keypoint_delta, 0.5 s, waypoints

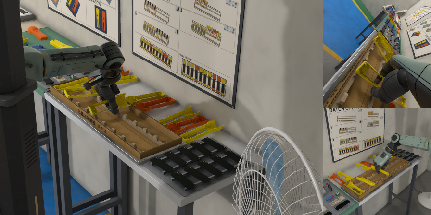R -145 844 1612, 30 95 7, -48 9 87, 0, tips 21 43 147, 22 69 148, 8 54 75, -13 52 67. Base. Camera 870, 1 46 89, 100 -2 0

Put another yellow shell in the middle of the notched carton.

R501498497493503505485502511t500499500i500501500m500500500r500500500 B500500500
